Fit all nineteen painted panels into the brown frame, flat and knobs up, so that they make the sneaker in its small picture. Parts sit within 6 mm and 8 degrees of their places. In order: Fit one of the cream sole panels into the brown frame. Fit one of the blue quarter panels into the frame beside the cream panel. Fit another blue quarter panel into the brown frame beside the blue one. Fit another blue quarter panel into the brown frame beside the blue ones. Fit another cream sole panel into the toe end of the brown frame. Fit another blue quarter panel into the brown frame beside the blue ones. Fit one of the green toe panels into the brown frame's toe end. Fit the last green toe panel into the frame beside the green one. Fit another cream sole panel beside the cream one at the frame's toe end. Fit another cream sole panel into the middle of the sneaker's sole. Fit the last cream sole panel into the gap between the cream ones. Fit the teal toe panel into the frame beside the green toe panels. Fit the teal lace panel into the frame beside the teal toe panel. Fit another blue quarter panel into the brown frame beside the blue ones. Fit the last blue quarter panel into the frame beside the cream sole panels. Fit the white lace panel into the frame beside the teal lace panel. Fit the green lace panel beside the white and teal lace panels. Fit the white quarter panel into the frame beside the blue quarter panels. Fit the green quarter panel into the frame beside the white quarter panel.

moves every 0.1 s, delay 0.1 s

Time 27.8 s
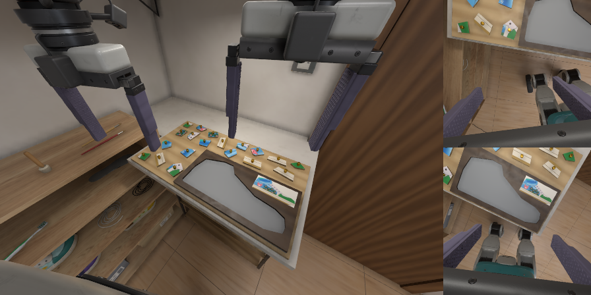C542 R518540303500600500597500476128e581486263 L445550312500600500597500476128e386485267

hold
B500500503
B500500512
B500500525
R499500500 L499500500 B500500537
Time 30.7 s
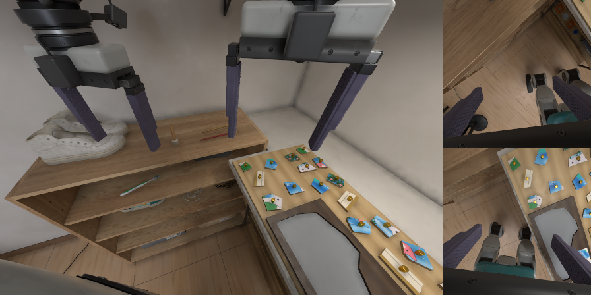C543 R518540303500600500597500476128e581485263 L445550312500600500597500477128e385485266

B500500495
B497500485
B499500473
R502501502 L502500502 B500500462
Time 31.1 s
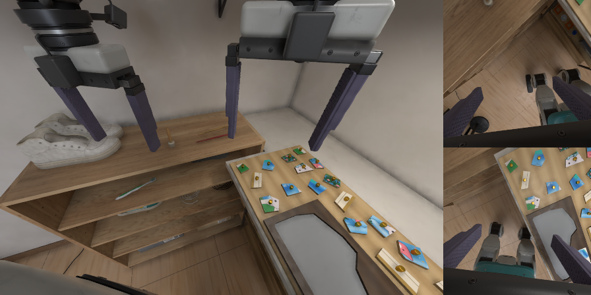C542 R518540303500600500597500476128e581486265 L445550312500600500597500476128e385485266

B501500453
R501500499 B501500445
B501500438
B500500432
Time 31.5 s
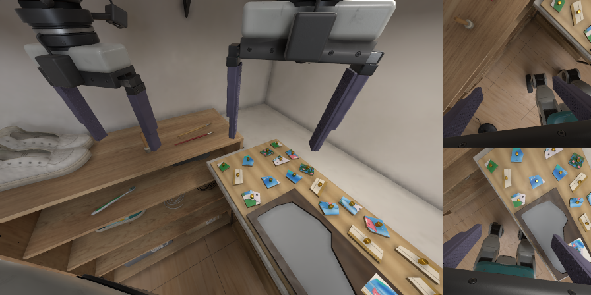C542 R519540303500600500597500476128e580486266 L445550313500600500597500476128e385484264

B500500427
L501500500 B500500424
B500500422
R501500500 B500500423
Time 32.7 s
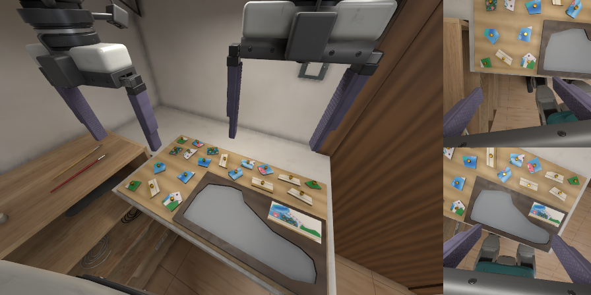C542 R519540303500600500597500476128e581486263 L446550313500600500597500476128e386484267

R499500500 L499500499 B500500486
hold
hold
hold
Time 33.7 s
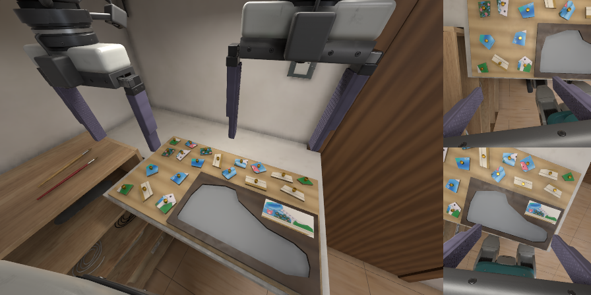C542 R519540303500600500597500476128e581486263 L445550312500600500597500476128e386485267

R510516507498516501460
R515523509497523502500
R519531512496530503500
R521535514496535503460e517511499
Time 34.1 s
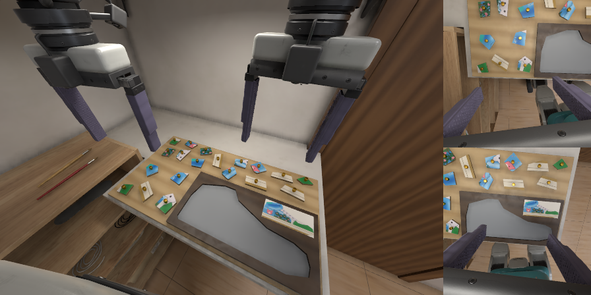C542 R524549306497600496586500449101e585488264 L445550312500600500597500476128e386485267

R521536515496537504460e517511498
R520536515497537504460e519513497
R521537515497537505460e520514496
R521536516498536505460
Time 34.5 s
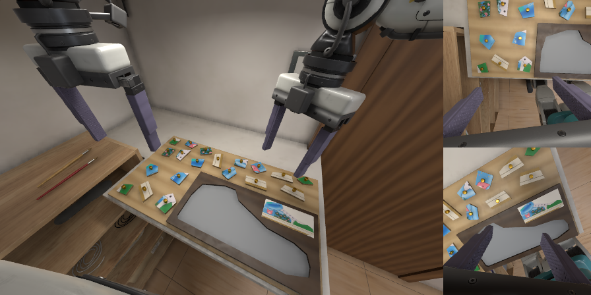C542 R533565313489599494545500411080e593494264 L445550312500600500597500477128e386485267

R519531515499532504460
R515526512500527504475
R510518509501519503500
R507511505501511502500
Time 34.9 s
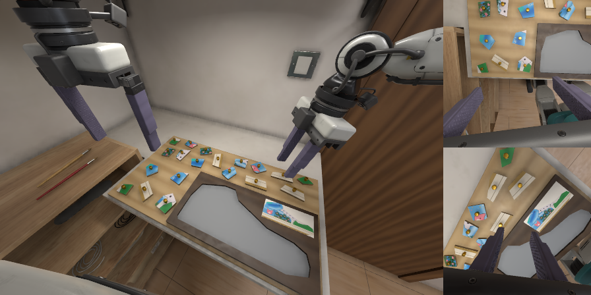C542 R540578319480598499500499400040e600500262 L445550312500600500597500476128e386485267

R503505503500505500500
hold
R500500500500500500500
hold
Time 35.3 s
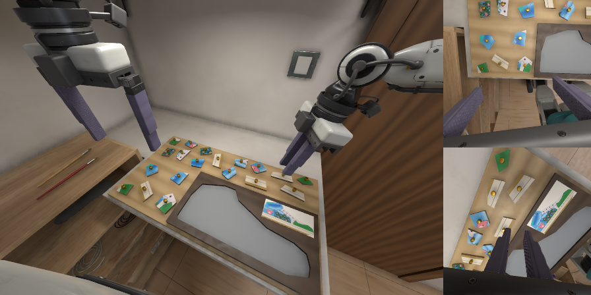C542 R541580320479598501493500400024e602501261 L445550312500600500597500476128e386485267

hold
hold
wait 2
L498499502500499499500
L494498504501496498500
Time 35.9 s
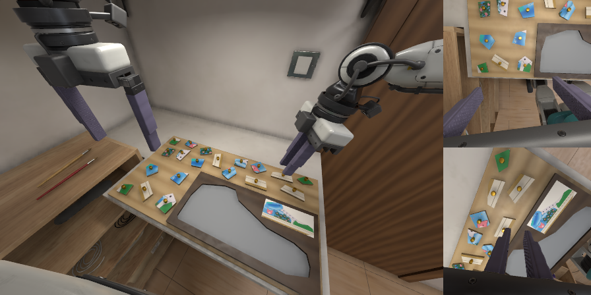C542 R542580320479598501493500400024e602501261 L445550312500600500597500477128e386485267

L489497506501494498500
L485496508501492497500e490506491
L482496511502489495500e487508488
L478496512502487494500e484512487
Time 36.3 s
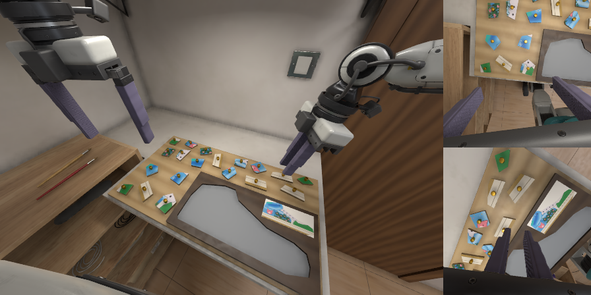C542 R542580320479598501493500400024e602501261 L441548315504600501599496485128e382487264

L474498513501485493500e482517487
L471500513501484492500e481521487
L469502513500483491500e480524487
L469506513499483489500e480528489
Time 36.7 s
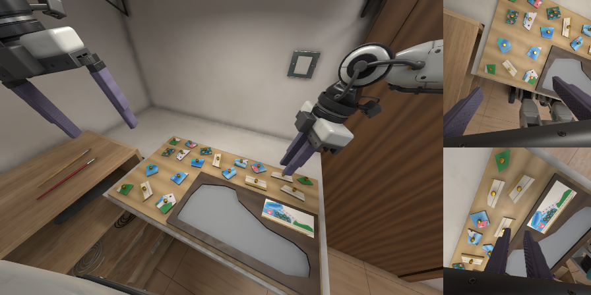C542 R542580320479598501493500400024e602501261 L428548321516598506598483510128e374495259

L470512513498483489500e481532491
L473517512497483489500e483536494
L477522512496484488500e486538498
L483527513494486488500e489539503
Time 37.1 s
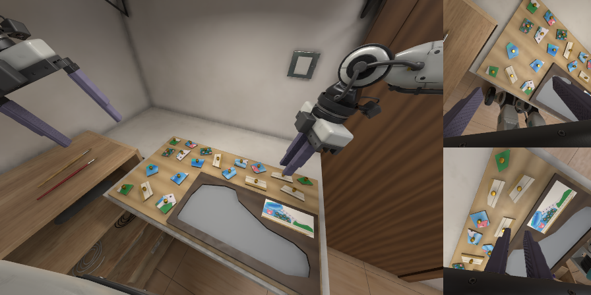C542 R542580320479598501493500400024e602501261 L415554327533594509587466536128e366510255

L490531513492487489500e493540509
R500500500 L498534513491489490500e497539515
L507536514491492491500e500539519
L515536515490495492500e504538525
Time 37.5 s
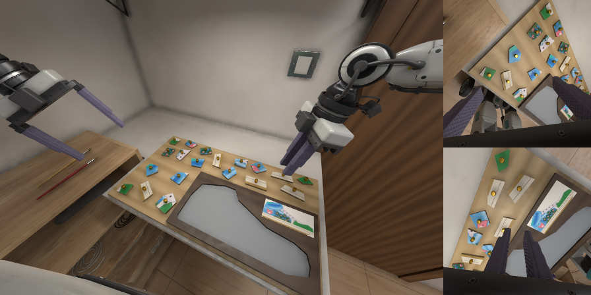C542 R542580320479598501493500400024e602501261 L413567333548588505572458555128e362527258

L523535515490497494500e510536531
L529532516490499496500e514526533
L534528515491501499500e518519536
L535524514492502502500e520514534
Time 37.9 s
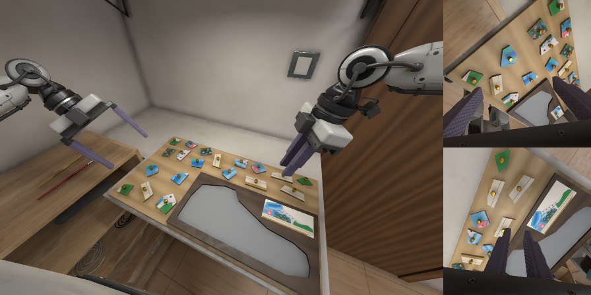C542 R542580320479598501493500400024e602501261 L423583340555583493566461564128e367543271

L535521513493502504500e523507536
L534516513495503506500e524501534
L532512513497504508500e525496532
L528508512498504510500e526492530
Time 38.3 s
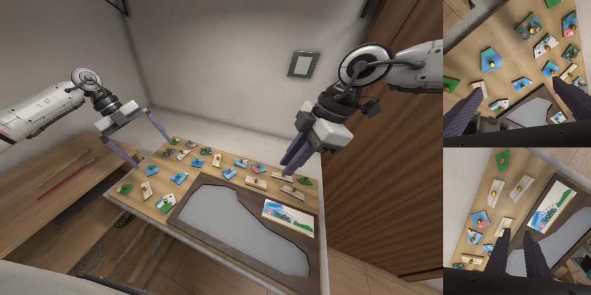C542 R541580320479598501493500400024e602501261 L439591345548586482572473564128e377546287

L524505512499503511500e525488526
L519502512500502511500e524486523
L515499512501502511500e523484520
L511498511502502511500e521482517
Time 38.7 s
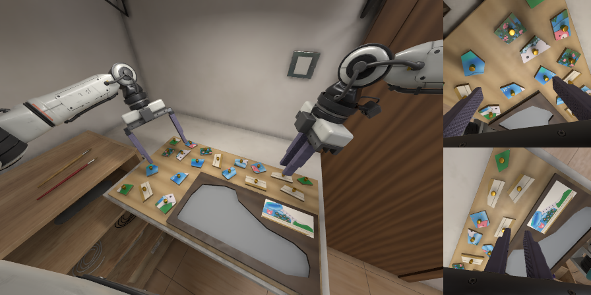C542 R542580320479598501493500400024e602501261 L448593351533592478578487561128e388542300

L509496511503501510500e518485514
Re500499500 L506495510503500509500e515486510
L503496508503500508500e513487508
L502496507503500506500e510490506
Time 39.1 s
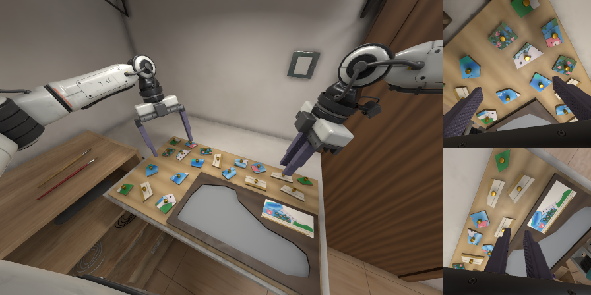C542 R542580320479598501493500400024e602501261 L452591355518597481580497560128e397535306

L501497505502500504500e507493504
L501498503501500502500e505495503
hold
hold
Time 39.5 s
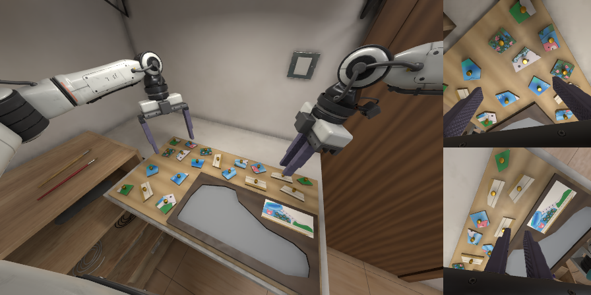C542 R542580320479598501493500400024e602501261 L452590357512598483580500559128e400532308

hold
R499500500500496500500 L498500498500497500460
R497502501500491500500 L495500496500492500460
R495504501500484500500 L490500494500485500460
R493506502500476500500 L486500491500478500500
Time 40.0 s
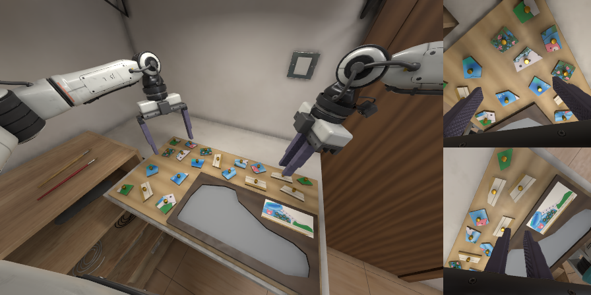C542 R541580320479598500498500400024e601502262 L452590357513598483578500562128e398532307

R491508502500469500500 L482500489500471500460
R490509502500465500500e485511517 L480500487500467500460
R490509502501464500500 L478500486500466499460
R491509503501463500500 L478500486500466499475
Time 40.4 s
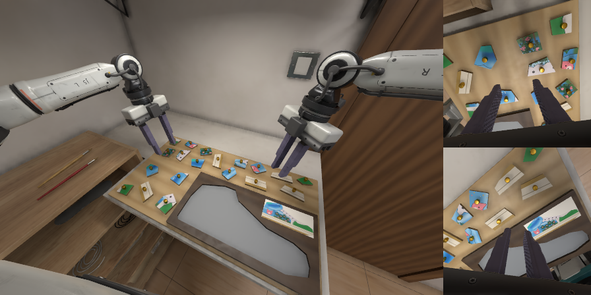C542 R537584321481598491543500410024e597507269 L444590352518598491544500590049e386532298

R491509503500463500500 L481500488499469500500
R491510503500464500500 L484500491499475500500
R493509503500467500500 L489500494500482500500
R494507503500472499500e482505510 L493500496500489500500
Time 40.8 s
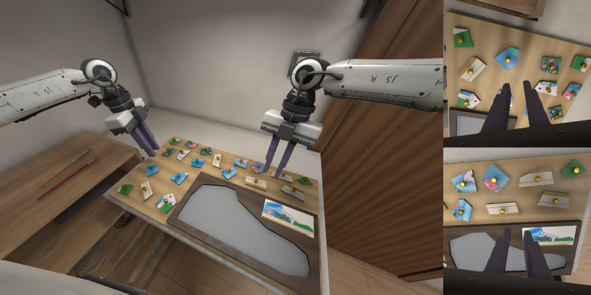C542 R534587322487598483581500441024e589513276 L436590347521598500504500600024e376533287

R496504502500481499500e487501506 L497500498
R497503501501489500500e494500503 L499500499499499500500
R499502500501495500500
L500500500500500500500
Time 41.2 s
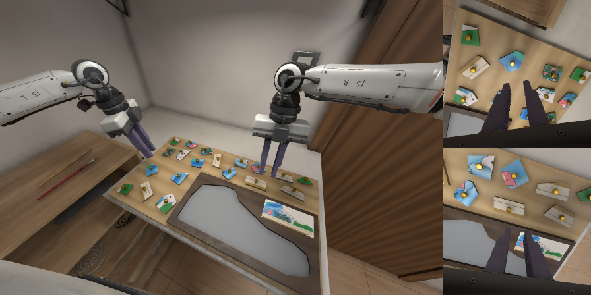C542 R531590323495598480597500475024e583514280 L434590345521598502489500599024e374533285

R500499500500500500500 L500500500
hold
L500500499
L499503494500500501500
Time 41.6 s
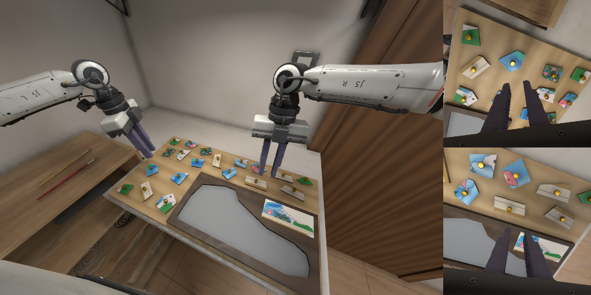C542 R531590323495598480597500477024e583514280 L434590345521598503489500599024e374533285

L499508486499500503500
L497515474499500506500
L496521464499500509500
R500500500 L495523459499500510500
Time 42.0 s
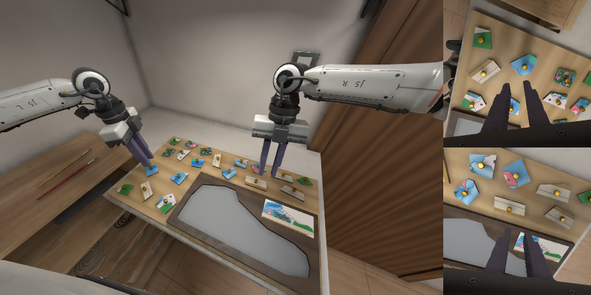C542 R531590323495598480597500476024e583514280 L433594339516599502489500599024e372534282

L495522460499500510500
L496516469499500507500
L498509482499500504500
L499505492
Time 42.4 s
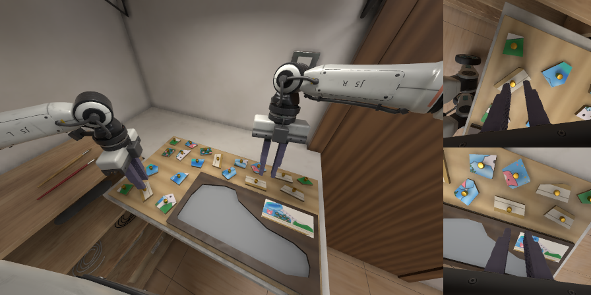C542 R531590323495598480597500476024e583514280 L431603322501600501489499599024e369536277

L500502497
hold
hold
L500507501499500501500
R500500501 L500513501
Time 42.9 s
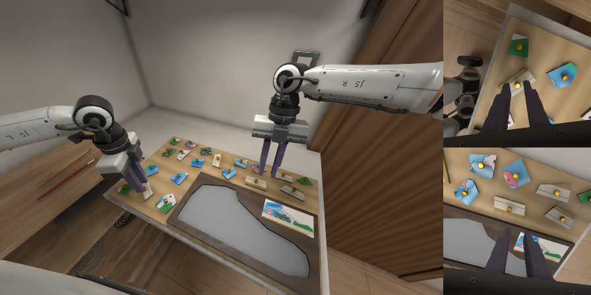C542 R531590323495598480597500476024e583514280 L431604320500600500489500599024e369536277

L500513500e500499502
L501509500500500500476
L501504500
hold
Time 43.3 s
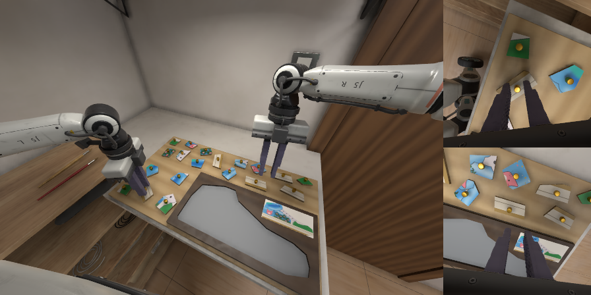C542 R531590323495598480597500476024e583514280 L431609321499600499489501599024e370537278

hold
hold
hold
R501500500500501501500 L500499500
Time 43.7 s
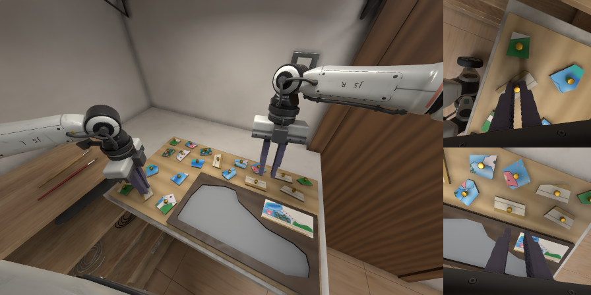C542 R531590323495598480597500476024e583514280 L431610320499600499489501599011e370537278

R500501502500504500500 L500492500
R500503505501509500500 L501484500
R499506510502517499500 L505479497500498500500
R500508515503525498500 L511477493500496500500
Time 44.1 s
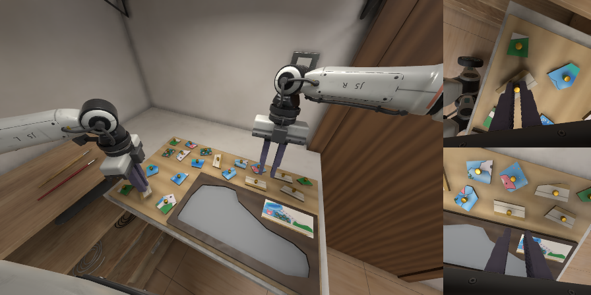C542 R531591324493598482594500466024e584515280 L431605320500600500489500599011e370536278

R500511519504532498500 L521484489500492500500
R500512522505537497500 L531493484500488500500
R501513523504539496500 L540498478500484500500e518495525
R501512523504540495500e488497503 L546500475500482499500e525493531
